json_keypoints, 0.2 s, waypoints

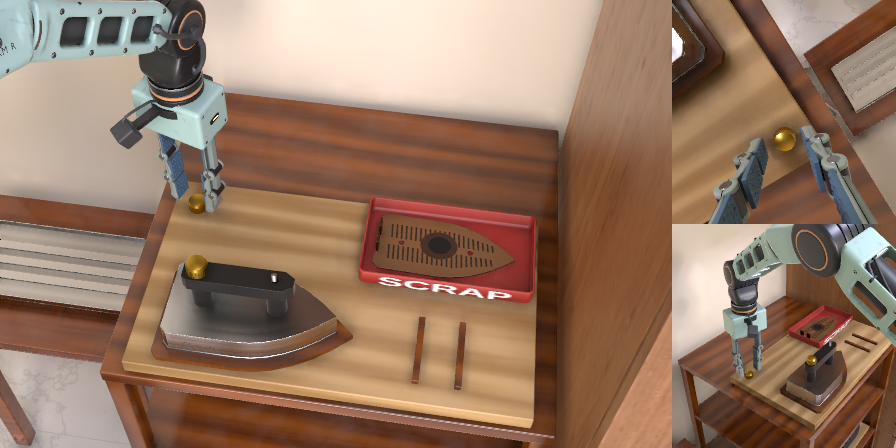R 633 61 821, 0 -1 -100, 3 100 -1, 40. Base. Camera -1 -439 1751, 56 26 -79, 43 -90 1
{"arm": {"points": [633.8, 61.3, 940.9, 632.5, 30.6, 821.1, 634.5, 90.8, 820.8]}, "base": [0.0, 0.0, 0.000]}

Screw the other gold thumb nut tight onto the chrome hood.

{"arm": {"points": [633.6, 61.5, 927.4, 632.5, 30.8, 807.6, 634.4, 91.0, 807.3]}}
